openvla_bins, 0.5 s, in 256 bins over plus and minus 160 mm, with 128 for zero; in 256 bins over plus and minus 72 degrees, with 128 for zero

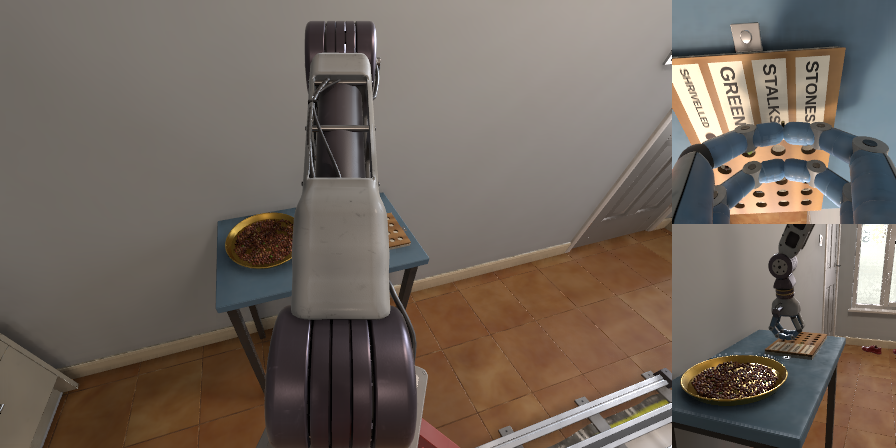R 55 6 995, 19 69 70, -25 -65 72, 0, tips 18 -7 130, 18 7 130, -18 6 131, -18 -6 131. Head -69 42. Camera 707, 0 -75 -66

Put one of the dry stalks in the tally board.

163 137 142 128 126 126 0 128 128 128 128 128 128 128 128 128 128 128 128 128 128
